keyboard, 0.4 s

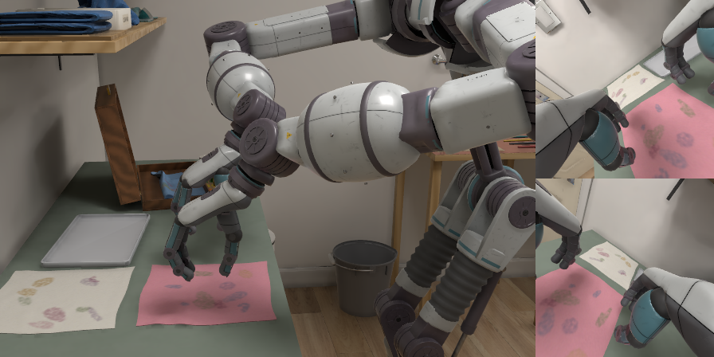R -128 449 1171, 1 100 1, -99 1 -12, 41, tips 21 27 153, 30 89 155, 5 89 155. L -109 459 982, 0 100 0, 100 0 3, 43, tips 21 -27 153, 30 -90 154, 6 -90 154. Base. Camera 553, 0 29 96, 100 0 0

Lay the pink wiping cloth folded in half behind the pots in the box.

B 2 4 0.1
